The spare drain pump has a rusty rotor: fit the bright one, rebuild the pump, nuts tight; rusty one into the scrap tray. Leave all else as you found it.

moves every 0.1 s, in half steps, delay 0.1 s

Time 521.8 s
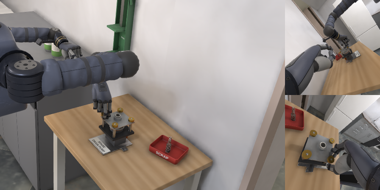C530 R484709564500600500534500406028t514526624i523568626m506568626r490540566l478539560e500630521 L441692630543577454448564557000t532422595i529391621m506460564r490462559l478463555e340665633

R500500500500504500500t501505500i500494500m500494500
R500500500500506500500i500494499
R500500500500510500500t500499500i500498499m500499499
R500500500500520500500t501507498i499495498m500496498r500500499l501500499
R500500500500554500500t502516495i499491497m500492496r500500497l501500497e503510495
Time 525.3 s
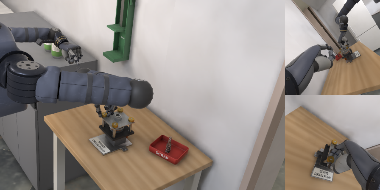C530 R484709563499600501595500531017t514530624i524562625m506562625r490543556l478541551e510643498 L441692630543577454448564557000t532422595i529391621m506460564r490462559l478463555e340665633

R499500502497608501500e469476595
R499498502497608501500e469450588
R499498502497598501500t506520493i498490496e471448570
R501498503497558501500i498489496m500492497
R502496501497520501500t506520493e493486514
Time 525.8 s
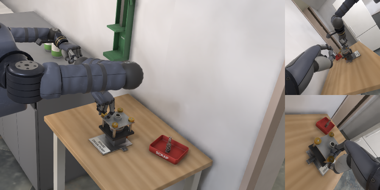C530 R484709564501600501582500443017t514531624i523563625m506562625r490543556l478541551e503634516 L440692630543577454448564557000t532422595i529391621m506460564r490462559l478463555e340666633

hold
R502498501499502502500
R502498501499500502500t503514496i499492498m500494498
R502498501499488502500t501504499i500498499m500498499
R502500501500470500500t500499500i500501500m500501500
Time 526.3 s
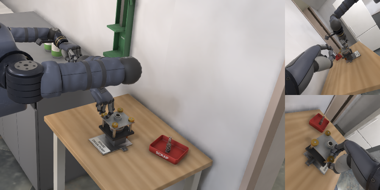C530 R484709564500600501580500441017t515531624i523564625m506562625r490543556l478541551e503633517 L440692630543577454448564557000t532422595i529391621m506460564r490462559l478463555e340665633

R502500501500438500500t500498500i500502500m500502500
R502500501497410501500t500497500i500503500m500504500e518464466
R500500500497398501500t500497500i500503500
R499500497500394500500e525458439
R498500496500394500500
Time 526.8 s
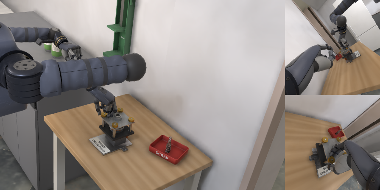C530 R484709564500600500600500500025t515527624i523567625m506566625r490543556l478541551e507626510 L440692630543577453448564557000t532422595i529391621m506460564r490462559l478463555e340665633

R499498497500396500500m500502500r500499501l500499501
R499500497500396500500r500498504l501498503e526492399
R501500498500394500500r500499503l501498505e522508391
R501500498500394500500r500499507
R504500498502404501500
